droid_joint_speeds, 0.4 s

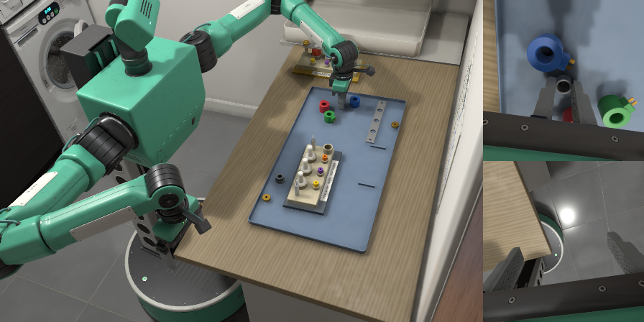R joints 140 71 -120 120 -68 98 -134, 440 -371 246, 0 0 -100, 0 -100 0, 110. L joints 99 79 -108 109 -92 80 -142, 493 473 27, 0 0 -100, 14 -99 0, 21. Torso joints 578. Base. Camera 956 -796 1161, -42 56 -72, 86 49 -12

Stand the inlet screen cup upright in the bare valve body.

[0.00, 0.00, 0.00, 0.00, 0.00, 0.00, 0.00, 0.00, 0.03, 0.00, 0.04, 0.01, 0.03, 0.06, 0.01, 0.85, 0.000, 0.000, 0.000, 0.000]
